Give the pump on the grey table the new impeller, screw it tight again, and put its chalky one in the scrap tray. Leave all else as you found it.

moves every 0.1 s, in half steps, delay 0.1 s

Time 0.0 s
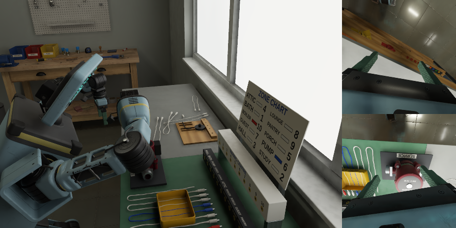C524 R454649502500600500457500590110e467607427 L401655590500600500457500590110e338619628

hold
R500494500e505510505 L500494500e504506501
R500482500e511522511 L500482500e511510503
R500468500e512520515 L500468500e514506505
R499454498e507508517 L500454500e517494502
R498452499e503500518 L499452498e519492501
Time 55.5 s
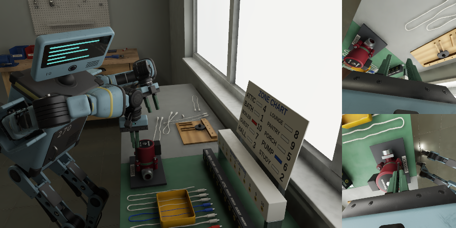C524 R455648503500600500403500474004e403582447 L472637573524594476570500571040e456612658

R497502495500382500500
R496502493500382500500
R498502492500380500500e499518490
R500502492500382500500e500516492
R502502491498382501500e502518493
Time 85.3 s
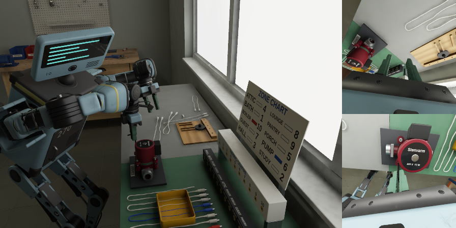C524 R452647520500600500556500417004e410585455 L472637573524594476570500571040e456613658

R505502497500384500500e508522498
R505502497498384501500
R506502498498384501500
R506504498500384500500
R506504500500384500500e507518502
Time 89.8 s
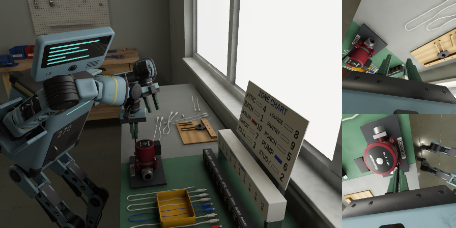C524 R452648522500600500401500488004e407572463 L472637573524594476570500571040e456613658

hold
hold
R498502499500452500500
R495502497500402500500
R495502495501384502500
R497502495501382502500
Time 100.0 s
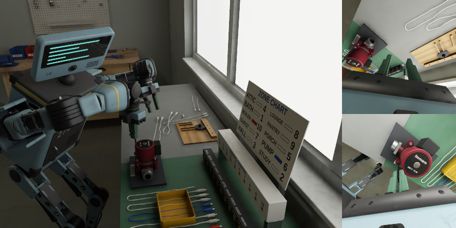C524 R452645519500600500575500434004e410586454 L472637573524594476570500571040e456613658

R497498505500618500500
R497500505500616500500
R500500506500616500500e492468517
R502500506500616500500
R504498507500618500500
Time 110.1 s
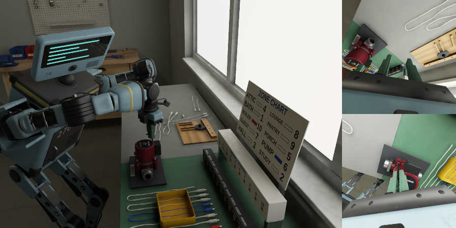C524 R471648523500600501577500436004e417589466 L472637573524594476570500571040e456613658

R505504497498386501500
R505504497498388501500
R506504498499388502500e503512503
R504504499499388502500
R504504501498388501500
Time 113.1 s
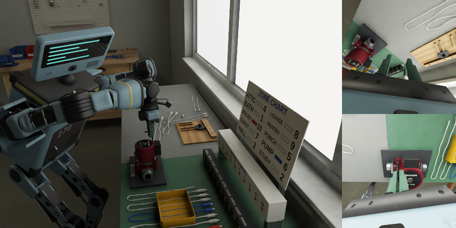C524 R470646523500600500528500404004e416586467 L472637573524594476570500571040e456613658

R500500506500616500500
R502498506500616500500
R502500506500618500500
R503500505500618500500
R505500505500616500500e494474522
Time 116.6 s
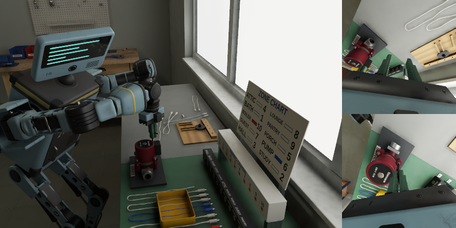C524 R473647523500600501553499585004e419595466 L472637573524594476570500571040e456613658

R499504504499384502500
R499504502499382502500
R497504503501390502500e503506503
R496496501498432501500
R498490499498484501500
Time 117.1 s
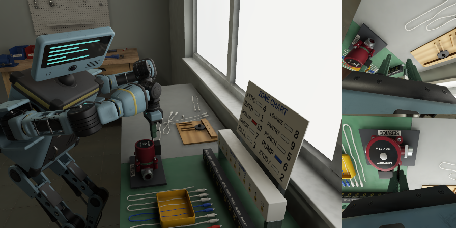C524 R473647524500600501454499589004e420599467 L472637573524594476570500571040e456613658

R499488496499546502500
R500490494499594502500
R501496496500612500500
R501500496500616500500
R498500494500616500500e495482497
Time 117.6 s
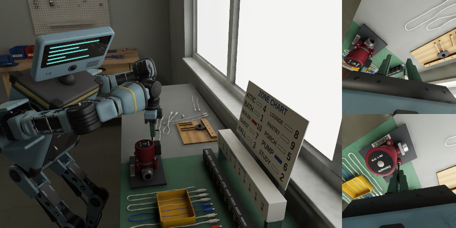C524 R473645523500600500517500598004e420597467 L472637573524594476570500571040e456613658

R498500494500616500500
R497500497500618500500
R495500497500618500500
R495498497498616501500
R495500497500616500500
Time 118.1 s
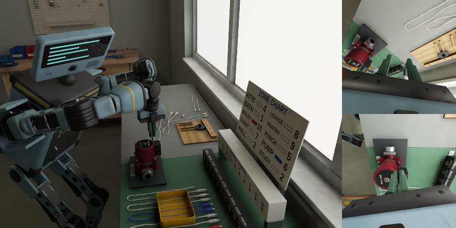C524 R472646522500600500596500529004e418593466 L472637573524594476570500571040e456613658

R496500499500618500500e494480500
R494500502500618500500
R495500505500616500500
R495500503500616500500
R497500503498616501500e494476508
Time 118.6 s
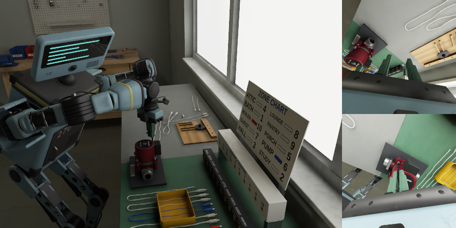C524 R471646522500600500568500427004e417588466 L472637573524594476570500571040e456613658

R497500505498616501500
R500498506500618500500
R500500506500618500500
R502500506500616500500e494474518
R502500506500616500500
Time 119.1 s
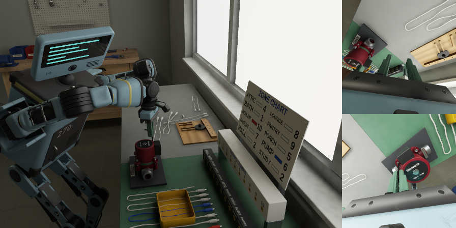C524 R470646524500600500465500406004e416583469 L472637573524594476570500571040e456613658

R503498505500616500500
R505498505500616500500
R505500505500616500500
R505500503500610500500
R502502501500568500500
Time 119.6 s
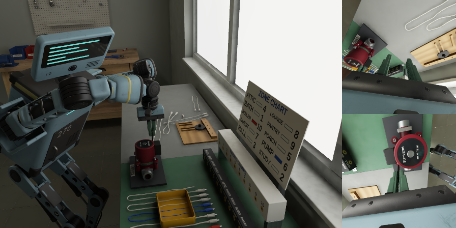C524 R471646525500600500401500488004e414576474 L472637573524594476570500571040e456613658

R500504500500524500500
R500508500
R500510500
R500508500
hold
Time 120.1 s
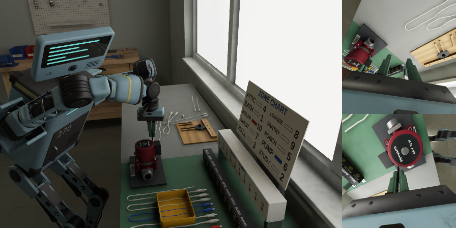C524 R472648525500600500400500509004e414575476 L472637573524594476570500571040e456613658

hold
R498502499500450500500
R495502497500402500500e504516484
R495502495501384502500
R495502495500382500500
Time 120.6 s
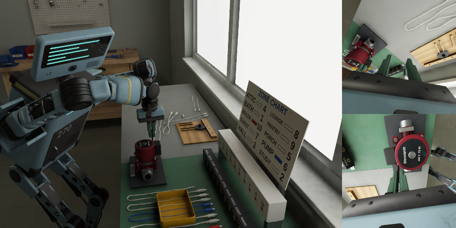C524 R471648525500600500407500462004e414577474 L472637573524594476570500571040e456613658

R496502493500384500500
R496502493498382501500
R498502492498382501500e505520486
R500502492498384501500e503518487
R500502492498384501500e506520492
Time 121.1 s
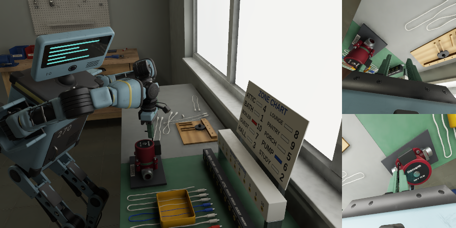C524 R470647524500600500493500400004e416583469 L472637573524594476570500571040e456613658

R502502491498384501500e506524490
R502502493501384502500e506524492
R504504493499382502500
R505504495498382501500
R505504495498384501500
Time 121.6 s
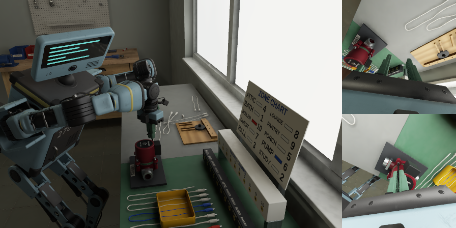C524 R471647522500600500586500449004e417589466 L472637573524594476570500571040e456613658

R505504497500384500500e507514502
R505504497498384501500
R504504499498384501500
R504504501498384501500
R502504501498384501500
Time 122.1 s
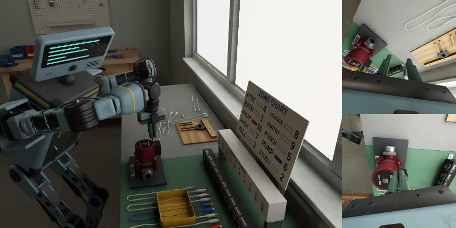C524 R473647522500600501584499554004e418594466 L472637573524594476570500571040e456613658

R502504501499384502500
R501504504499382502500e504508507
R499504504499382502500
R497504503500382500500
R497504503501392502500
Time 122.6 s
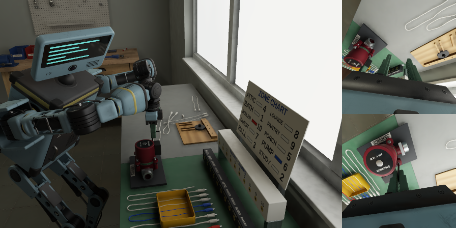C524 R473647524501600500489500599004e420597467 L472637573524594476570500571040e456613658

R496496501499432502500
R498490499499484502500
R499488496498546501500
R500492494498594501500
R501496496498612501500e496484501
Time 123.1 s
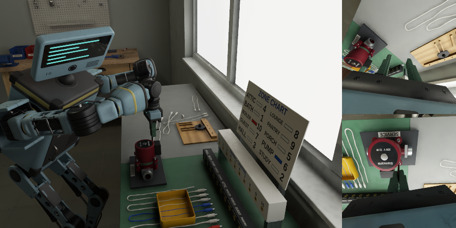C524 R473645524500600500474500597004e420598467 L472637573524594476570500571040e456613658

R501500496500616500500
R499500496500618500500
R497498495500618500500e495486495
R497500495500616500500
R497500497500616500500
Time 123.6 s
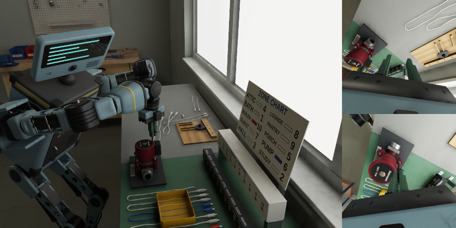C524 R473645522500600500574500567004e419594467 L472637573524594476570500571040e456613658

R495500497500618500500e493478498
R496500499500618500500
R494500500500616500500
R494500502500616500500
R497500503498618501500
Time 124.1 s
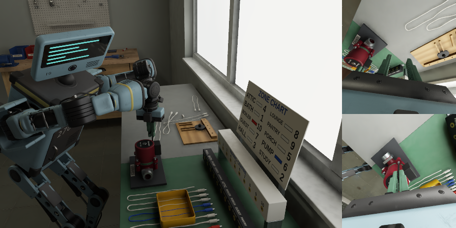C524 R471646522500600500593500464004e417590466 L472637573524594476570500571040e456613658

R495500505498616501500
R497500505499618498500e494474510
R497500505500618500500
R497498505500618500500
R500498506500616500500
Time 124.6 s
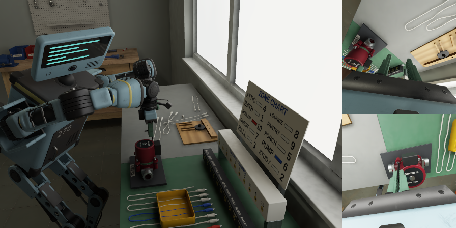C524 R470646523500600500508500400004e416584468 L472637573524594476570500571040e456613658

R502500506500616500500e494474516
R503500505500616500500
R503500505500616500500
R503500505500616500500
R505498503500618500500
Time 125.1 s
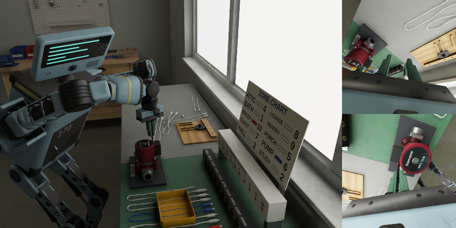C524 R471646524500600500415500447004e415578472 L472637573524594476570500571040e456613658

R505500503500610500500
R502502501500566500500
R502504499500524500500
R502508499
R500512500e501500504
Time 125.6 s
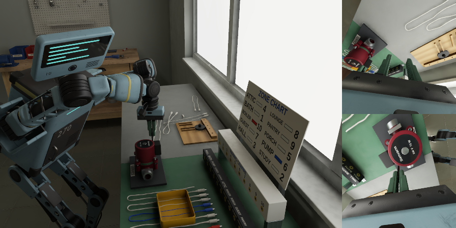C524 R472646525500600500400500509004e414574476 L472637573524594476570500571040e456613658

hold
hold
hold
R498502499500452500500
R495502497500402500500
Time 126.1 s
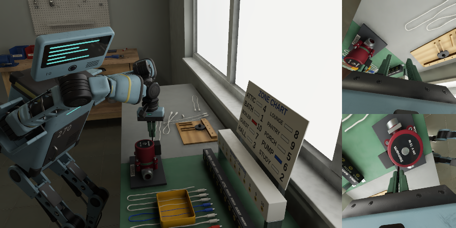C524 R472647525500600500400500504004e414574476 L472637573524594476570500571040e456613658

R495502495500384500500
R495502495498384501500
R497502495498384501500
R498502492499384502500e505520486
R498502492501384502500
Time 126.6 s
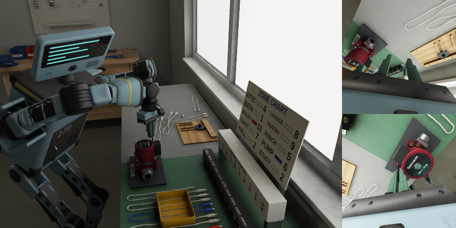C524 R470647524500600500451500413004e415581471 L472637573524594476570500571040e456613658

R500502492500384500500
R500502492500386500500
R502502491498384501500
R502504493498384501500
R502504493498384501500e506516498
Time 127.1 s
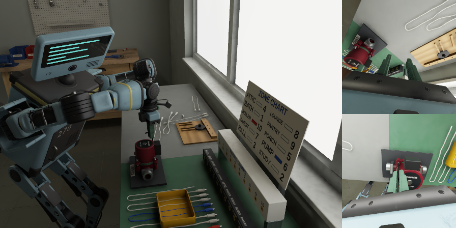C524 R471647523500600501555500417004e416587467 L472637573524594476570500571040e456613658

R505504495498384501500
R505504495498384501500
R505504497498384501500
R505504497498384501500
R506504498498384501500e506510507
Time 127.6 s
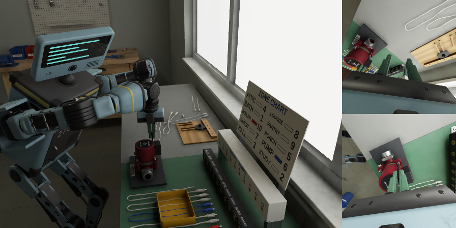C524 R472647522500600501599499511004e418592466 L472637573524594476570500571040e456613658

R504504501498384501500
R502504501498382501500
R502504501498382501500
R501504504499384502500
R501504504499384502500
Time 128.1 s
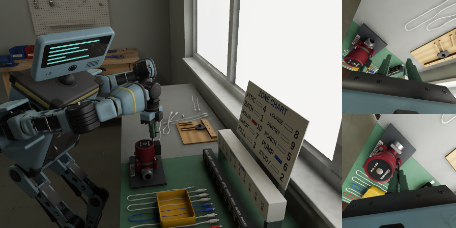C524 R473647523501600501534499594004e419596467 L472637573524594476570500571040e456613658

R499504502498384501500
R497504503500392500500e503504503
R496496501499432502500
R498490499499484502500
R499488496498546501500
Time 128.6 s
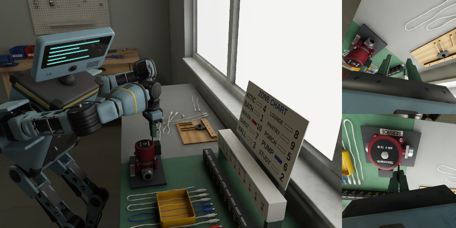C524 R473646524500600501453499588004e420598467 L473637573524594476570500571040e456613658

R501492496498594501500
R501496496500614500500
R501500496500616500500
R498500494500616500500
R497500495500616500500e495482497
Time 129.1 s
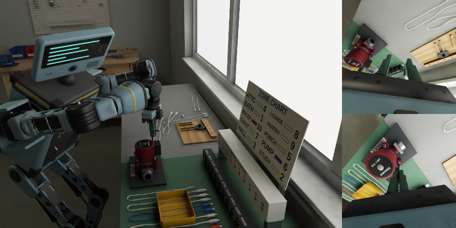C524 R473645523500600500541500591004e419596467 L473637573524594476570500571040e457613658

R497500497500616500500
R495500497500616500500
R495500497500616500500
R496498499500616500500e494480500
R496500499500616500500
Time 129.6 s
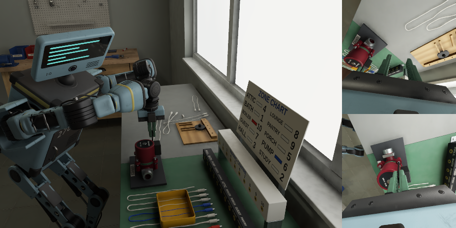C524 R472645522500600500600500505004e418592466 L472637573524594476570500571040e456613658

R494500502500618500500
R495500503500618500500
R495500505500616500500e493476506
R497500505500616500500
R497498505500618500500
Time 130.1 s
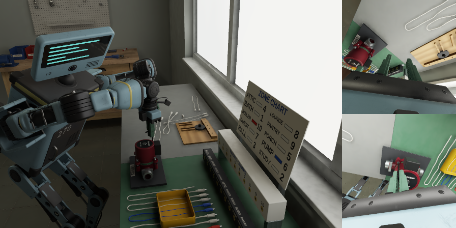C524 R471645523500600500549500413004e416586467 L472637573524594476570500571040e456613658

R497500505500616500500
R500500506500616500500e494474516
R502500506500616500500
R504498507500618500500
R503498505500616500500
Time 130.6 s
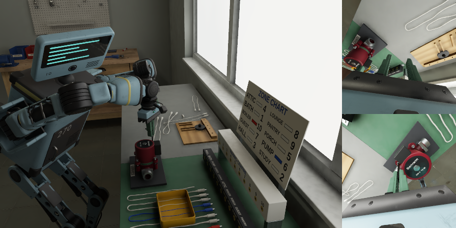C524 R470645524500600500444500417004e415580470 L472637573524594476570500571040e456613658

R503500503501616502500
R505500503501616502500e494476524
R505500503500610500500
R503502503500568500500
R502504499500524500500
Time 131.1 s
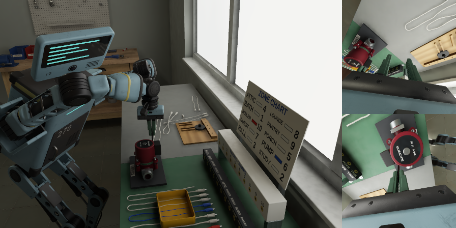C524 R472645525500600500400500506004e413574476 L472637573524594476570500571040e456613658

R502508499
R500512500
hold
hold
hold
R498502499500452500500 L500500500500500500540
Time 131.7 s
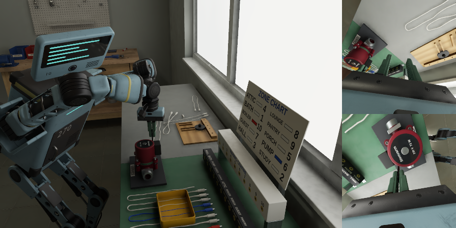C524 R472647525500600500401500510004e414574477 L472637573524594476570500571040e456613658

R495502497500402500500 L500500500500500500540
R495502495500384500500 L500500500500500500540
R495502495500384500500 L500500500500500500540
R496502493500384500500 L500500500500500500535
R498502492498384501500e504520484
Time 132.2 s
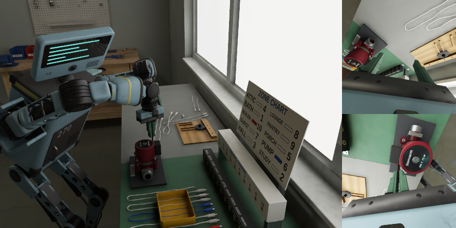C524 R471647524500600500424501435004e415579472 L472637573524594476570500571089e456613658

R498502492498384501500e506518490
R500502492498384501500e505522486
R500502492500384500500e507524488
R502504491500384500500e505522488
R502504493498384501500
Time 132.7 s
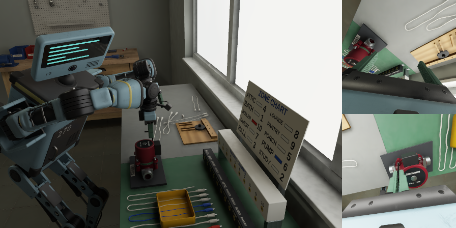C524 R470647523500600501523501403004e416585468 L472637573524594476570500571110e456613658

R504504493498384501500
R504504493498384501500
R505504495498384501500
R505504497498384501500
R505504497498384501500e505512503
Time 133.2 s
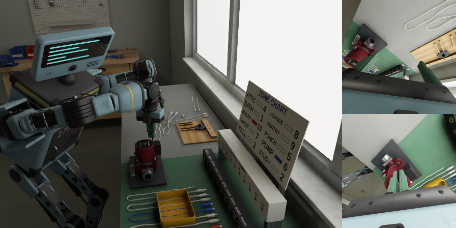C524 R471647522501600501597500477004e417591466 L472637573524594476570500571110e456613658

R506504498498384501500
R504504499498384501500
R504504501498384501500
R502504501498384501500
R501504504498382501500
